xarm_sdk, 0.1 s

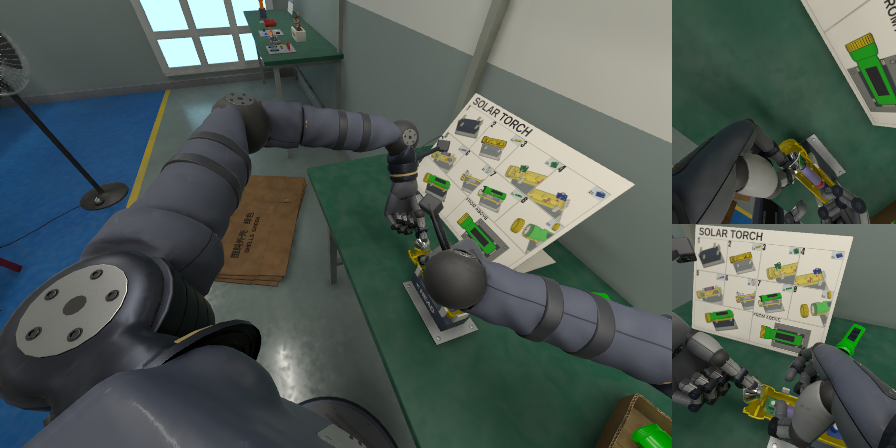R 485 63 107, 31 44 -84, 82 -58 0, 15, tips 17 26 106, 17 68 108, 6 43 74, -10 40 66, -21 39 60. L 514 107 102, -53 -76 -39, -23 -32 92, 0, tips 14 -40 124, 16 -53 126, 6 -44 69, -10 -41 61, -22 -40 55. Base. Head 37 48. Camera 113 47 545, 53 40 -74, 60 -80 0
right.set_servo_cartesian([484.9, 62.7, 107.5, 179.8, -33.0, 55.0])
right.set_gripper_position(132)
right.move_thumb(16.9, 25.8, 106.4)
right.move_index(17.1, 68.0, 107.5)
right.move_middle(6.5, 43.4, 73.7)
right.move_ring(-10.2, 40.1, 65.9)
right.move_little(-21.2, 39.3, 59.7)
left.set_servo_cartesian([514.4, 107.5, 102.0, 113.0, -0.2, -34.9])
left.set_gripper_position(0)
left.move_thumb(14.5, -39.7, 124.3)
left.move_index(16.3, -52.9, 126.0)
left.move_middle(6.2, -43.8, 68.7)
left.move_ring(-9.9, -40.8, 61.0)
left.move_little(-21.7, -40.2, 55.4)
base.move(0.0, 0.0, 0.0)
head.move(36.9, 48.1)

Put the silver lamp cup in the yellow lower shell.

right.set_servo_cartesian([485.1, 63.2, 107.9, 179.8, -33.0, 55.0])
right.set_gripper_position(129)
right.move_index(17.0, 68.0, 107.5)
right.move_middle(6.5, 43.5, 73.8)
right.move_ring(-10.3, 40.1, 65.7)
right.move_little(-20.8, 39.4, 59.9)
left.set_servo_cartesian([512.9, 106.2, 99.0, 117.7, -0.2, -35.5])
left.move_thumb(14.9, -45.3, 122.6)
left.move_index(17.1, -47.6, 124.3)
left.move_middle(6.2, -43.9, 69.1)
left.move_ring(-9.9, -40.9, 60.7)
left.move_little(-21.5, -40.2, 55.4)
